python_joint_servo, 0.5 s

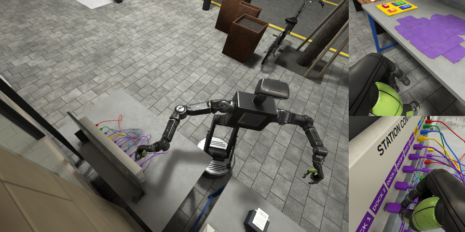R joints 42 73 -39 69 22 -69 138, 488 -754 206, 65 -36 -66, -49 -87 -1, 0, tips 13 40 123, 16 56 125, 6 44 68, -10 41 61, -22 40 55. L joints -43 59 48 122 60 -53 64, 395 459 181, 40 -44 -80, -74 -67 0, 18, tips 15 -24 124, 15 -70 125, 7 -43 74, -10 -41 66, -21 -39 59. Torso joints 457. Base. Camera 842 -517 1310, -57 -3 -82, -17 98 8
right.servo_j([0.740, 1.278, -0.680, 1.207, 0.382, -1.203, 2.412])
right.gripper.move(0.000)
right.move_thumb(0.013, 0.040, 0.123)
right.move_index(0.016, 0.056, 0.125)
right.move_middle(0.006, 0.044, 0.068)
right.move_ring(-0.010, 0.041, 0.061)
right.move_little(-0.022, 0.040, 0.055)
left.servo_j([-0.756, 1.024, 0.841, 2.121, 1.053, -0.917, 1.121])
left.gripper.move(0.018)
left.move_thumb(0.015, -0.024, 0.124)
left.move_index(0.015, -0.070, 0.125)
left.move_middle(0.007, -0.043, 0.074)
left.move_ring(-0.010, -0.041, 0.066)
left.move_little(-0.021, -0.039, 0.059)
torso.move(0.457)
base.move(0.000, 0.000, 0.000)

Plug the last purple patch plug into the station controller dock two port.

right.servo_j([0.779, 1.231, -0.680, 1.151, 0.353, -1.183, 2.384])
right.move_thumb(0.016, 0.048, 0.122)
right.move_index(0.017, 0.047, 0.122)
right.move_middle(0.006, 0.044, 0.066)
right.move_ring(-0.010, 0.042, 0.058)
right.move_little(-0.021, 0.041, 0.054)
left.servo_j([-0.752, 1.032, 0.833, 2.118, 1.049, -0.916, 1.128])
left.move_little(-0.022, -0.039, 0.059)
base.move(0.000, 0.000, 0.001)
